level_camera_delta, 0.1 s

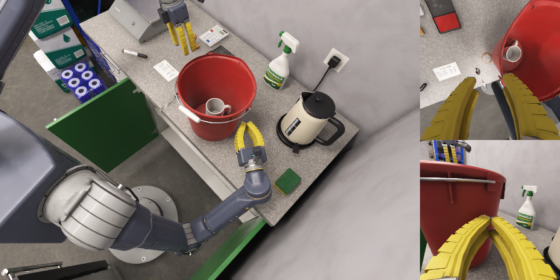R 156 703 399, -14 -11 98, 99 6 15, 0. L -69 565 636, 20 97 -11, 51 -19 -84, 53. Camera 1773, 3 90 43, 100 -4 0

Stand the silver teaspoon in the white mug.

R500500500500500500501 L468534524479490507499
